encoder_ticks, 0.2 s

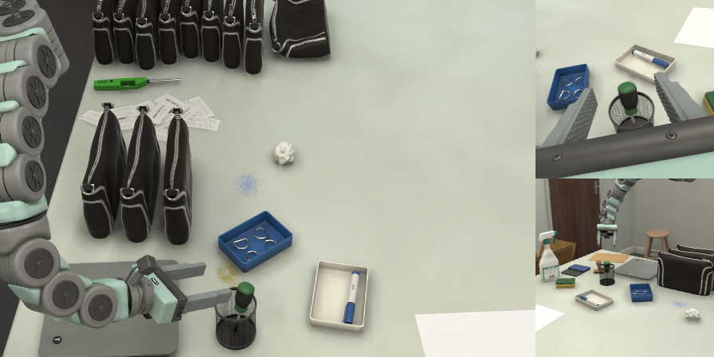R joints 24 36 36 -16 33 -26 -150, 578 -292 197, 74 53 -42, 61 -79 7, 70. Torso joints 360. Base. Camera 664 -1162 1270, 1 73 -68, 100 1 2
2321,2456,2455,1866,2429,1749,345,70,360,0,0,2048

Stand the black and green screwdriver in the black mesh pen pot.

done
